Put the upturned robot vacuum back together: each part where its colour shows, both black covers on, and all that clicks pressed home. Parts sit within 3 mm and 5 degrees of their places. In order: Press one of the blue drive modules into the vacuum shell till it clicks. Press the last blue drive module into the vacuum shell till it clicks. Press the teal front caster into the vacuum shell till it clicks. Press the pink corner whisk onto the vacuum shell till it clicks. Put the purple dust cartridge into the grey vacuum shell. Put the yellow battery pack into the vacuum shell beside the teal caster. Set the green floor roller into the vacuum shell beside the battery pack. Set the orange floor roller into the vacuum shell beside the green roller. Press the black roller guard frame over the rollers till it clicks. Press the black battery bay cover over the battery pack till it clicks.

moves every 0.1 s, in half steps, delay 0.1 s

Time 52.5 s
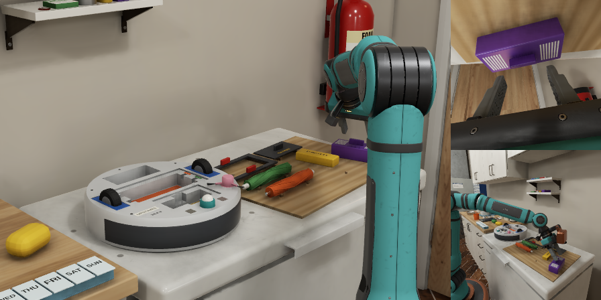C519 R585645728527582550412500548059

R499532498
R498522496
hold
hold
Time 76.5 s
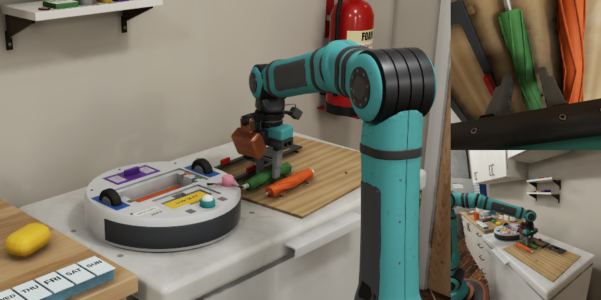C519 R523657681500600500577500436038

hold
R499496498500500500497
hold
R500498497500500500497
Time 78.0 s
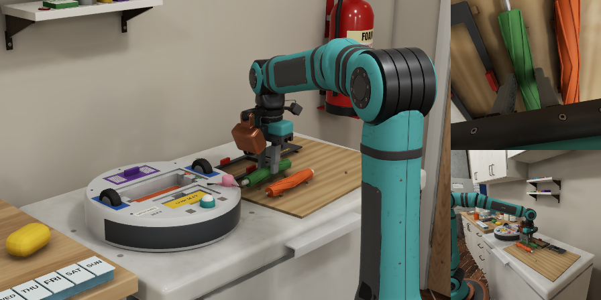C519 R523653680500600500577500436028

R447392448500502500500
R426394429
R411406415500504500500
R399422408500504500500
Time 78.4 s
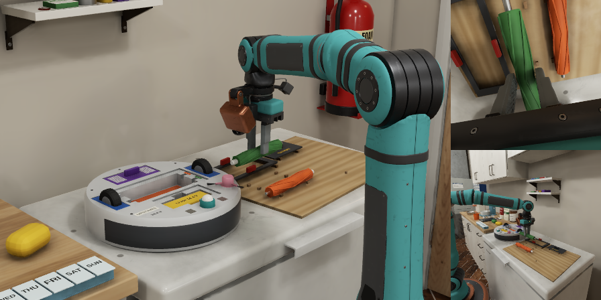C519 R515638673500600500576500436028

R393434402500504500500
R389448398501504502500
R387460394500506503500
R385472391
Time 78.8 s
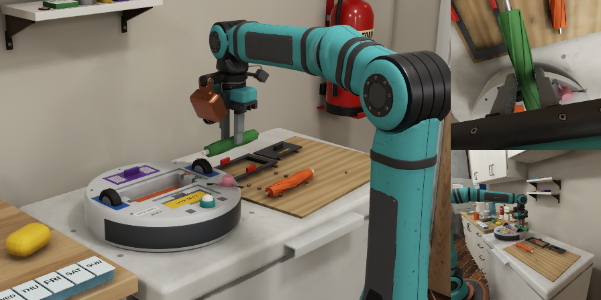C519 R499628659501600500575500434028

R383482390499506501500
R382498391
R383512393499504501500
R389536398499504501500
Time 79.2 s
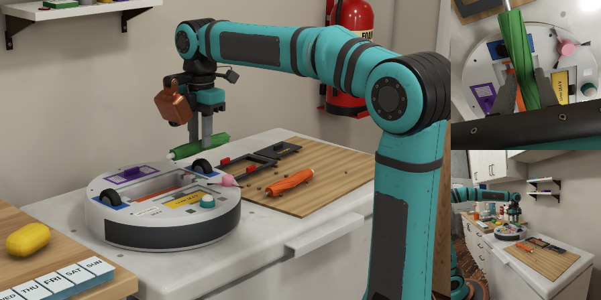C519 R481626643500600500573500432028

R400554408499504501500
R424568429
R451570452
R475554474
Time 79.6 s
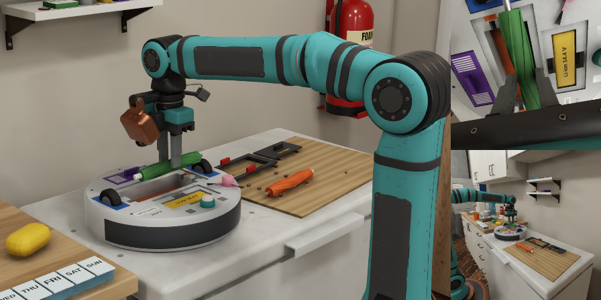C519 R467634630501600500572500430028

hold
hold
hold
hold
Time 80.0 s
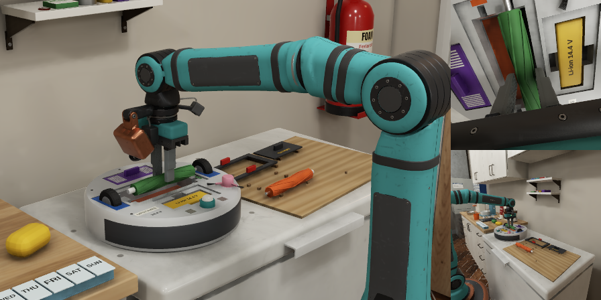C519 R464639627500600500572500430028

hold
hold
hold
R503498500
R504498501
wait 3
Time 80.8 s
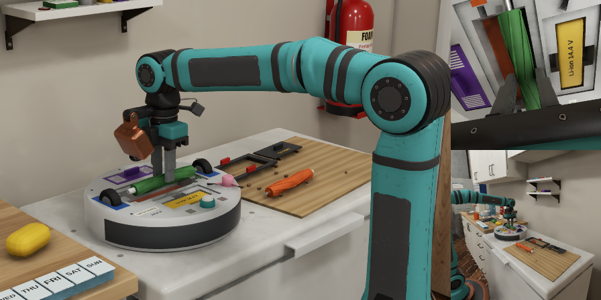C519 R464639628500600500572500430028

hold
R501508499
R501518499
R501530499
R501534499
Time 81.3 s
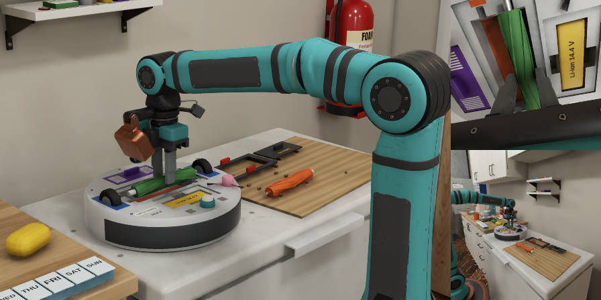C519 R465641628500600500572500430028

R501526499
hold
hold
hold
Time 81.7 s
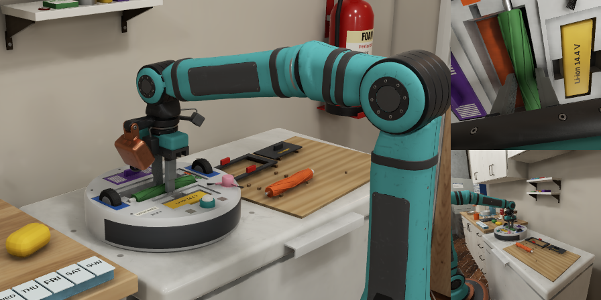C519 R465645628500600500572500430028

hold
R501498499500500500505
hold
hold
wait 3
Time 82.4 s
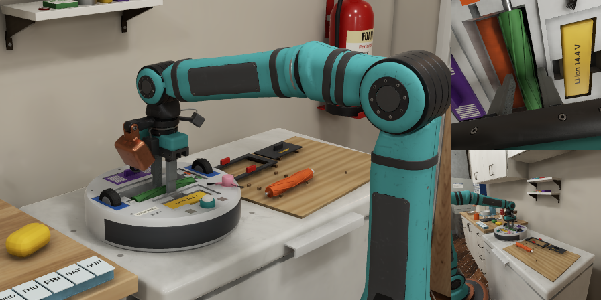C519 R465645628500600500572500430033

hold
hold
R501484499
R504470499
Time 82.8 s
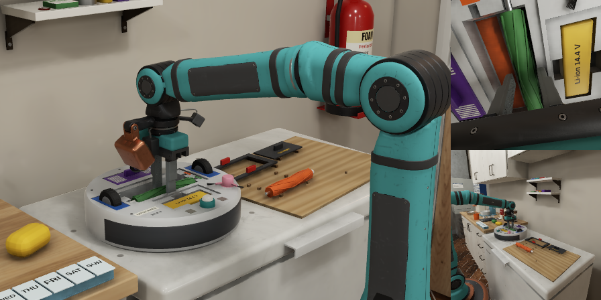C519 R465645628500600500572500430033

R514452506
R529440516
R559442535
R588450551501498501505
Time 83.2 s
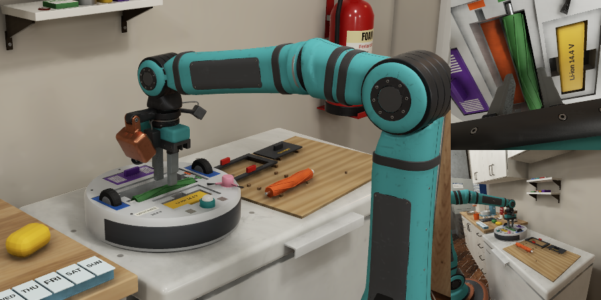C519 R466640628500600500572500430033

R612468564500496500500
R625482571501496499503
R629496574501494499500
R629506576501494499503
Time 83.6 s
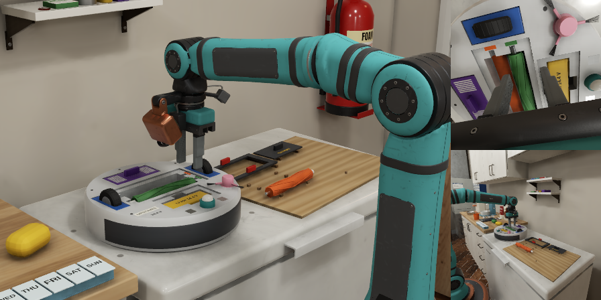C519 R480634637499600499573500431041

R630514575
R630518577501496499503
R629524575501496499500
R628528574501496499500
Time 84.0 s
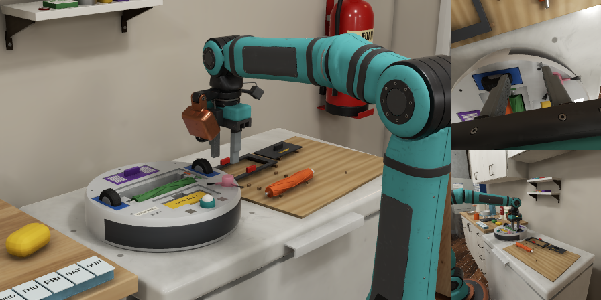C519 R499635649499600499575500433047

R627534572501494499500
R626540571
R621548570502494499500
R614554566
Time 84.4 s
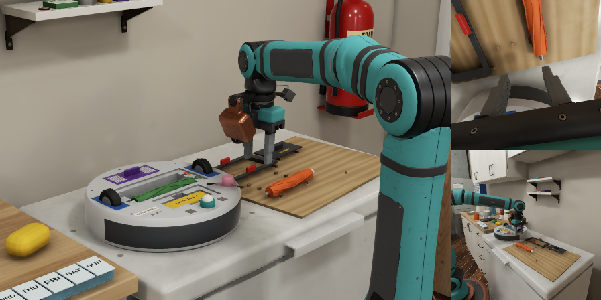C519 R518640660499600500576500435047

R592556553
R567554538
R541538521
hold
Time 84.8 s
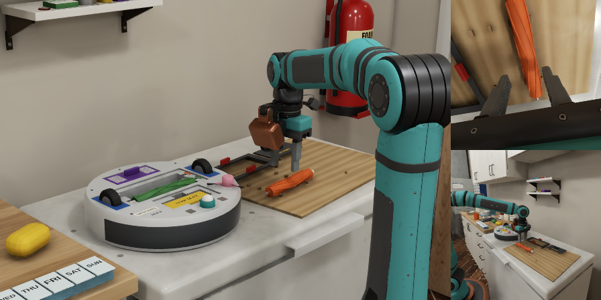C519 R534649669499600500577500437047

hold
hold
hold
hold
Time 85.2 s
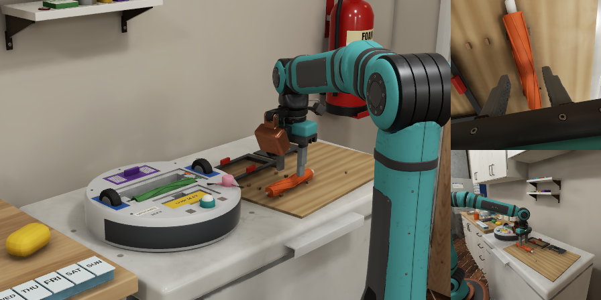C519 R536651670500600500577500437047

hold
hold
R497498497
hold
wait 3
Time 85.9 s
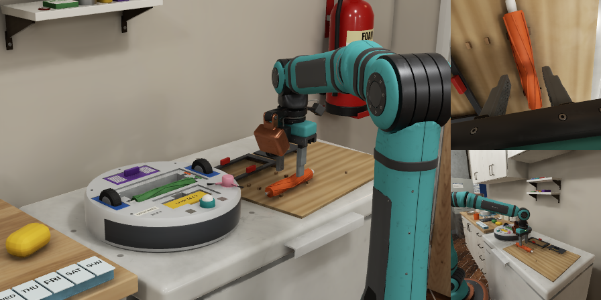C519 R536652670500600500577500437047

R500510497
R500520497
R500528497
R500528497500502500500
R500520497
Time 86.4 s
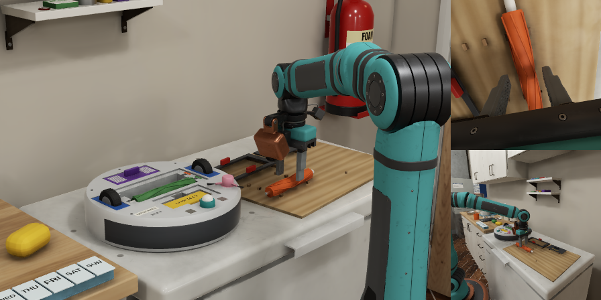C519 R536655670500600500577500437047

hold
hold
R500498497500500500497
hold
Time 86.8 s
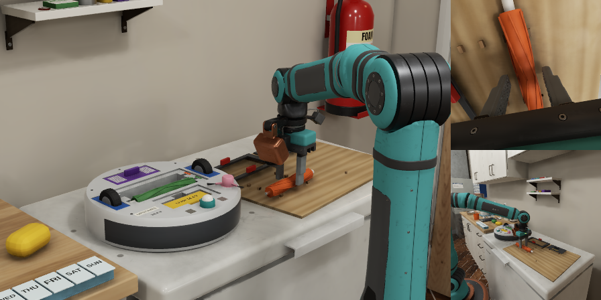C519 R536657670500600500577500436047

R500498497500500500497
R500498497500500500497
R500498497500500500497
R500498497500500500497
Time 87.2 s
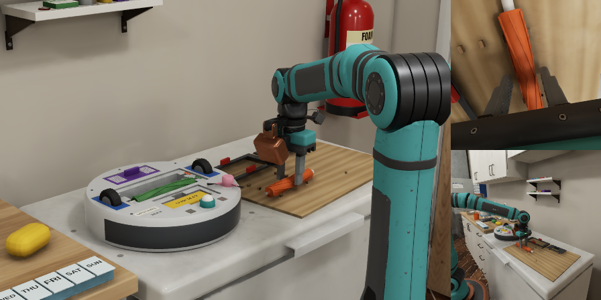C519 R536657670500600500577500436040

R502496499500500500497
R502496499500500500497
R502496499500500500497
R500498497500500500497
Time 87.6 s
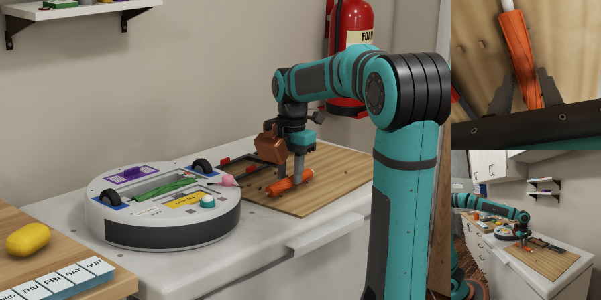C519 R536657670500600500577500436034

R500498497500500500497
R500498497500500500497
R499498498500500500497
R499498498500500500497
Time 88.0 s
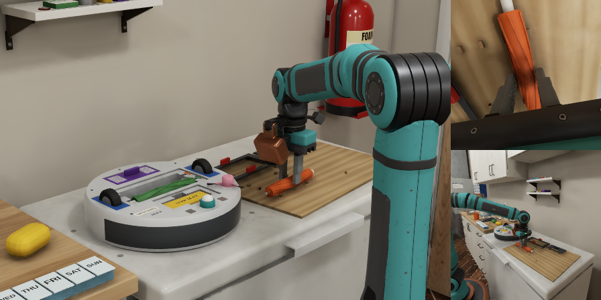C519 R536657670500600499577500436029

hold
R499498498501500502497
hold
hold
hold
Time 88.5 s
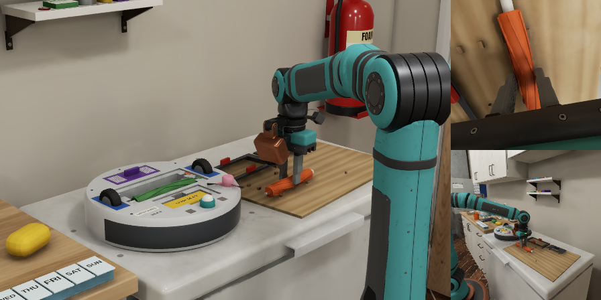C519 R536657670500600500577500436028

R499486498
R497474497
R489452493502502499500
R478436487502508499500
R462428480500530500500
